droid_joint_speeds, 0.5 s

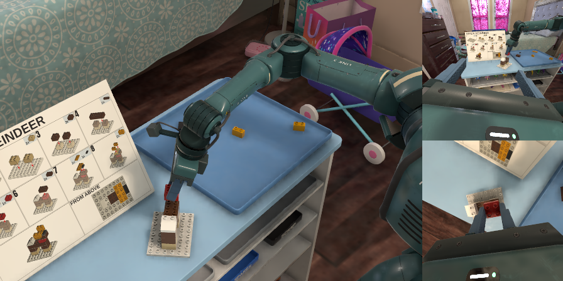R joints 90 38 -92 92 -104 79 58, 563 -172 119, 30 0 -95, -4 -100 -1, 30. L joints -34 50 48 131 129 -51 113, 361 292 266, 63 -78 -7, -77 -59 -24, 110. Torso joints 248. Base. Camera 482 741 1039, 0 -76 -65, -100 -1 2

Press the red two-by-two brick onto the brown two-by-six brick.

[-0.01, 0.00, 0.00, 0.00, -0.01, -0.01, 0.00, 1.00, 0.00, 0.00, 0.00, 0.00, 0.00, 0.00, 0.00, 0.00, 0.000, 0.000, 0.000, 0.000]
